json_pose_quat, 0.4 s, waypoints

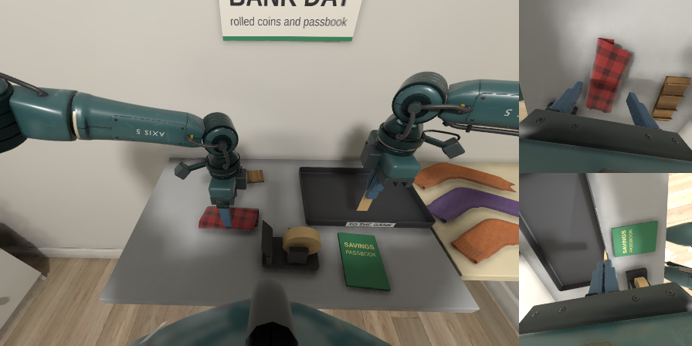R 432 -223 917, 0 0 -100, -100 0 0, 1. L 443 87 838, -1 -1 -100, 100 -1 -1, 80. Base. Camera 112 3 1268, 72 3 -69, 4 -100 0
{"right": {"position": [0.432, -0.223, 0.917], "rotation": [0.003, 0.707, -0.707, 0.000], "gripper": 0.001}, "left": {"position": [0.443, 0.087, 0.838], "rotation": [0.000, -0.712, -0.702, 0.008], "gripper": 0.080}, "base": [0.000, 0.000, 0.000]}

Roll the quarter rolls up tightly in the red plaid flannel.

{"right": {"gripper": 0.000}, "left": {"position": [0.440, 0.088, 0.798], "rotation": [0.001, -0.712, -0.702, 0.009], "gripper": 0.077}}
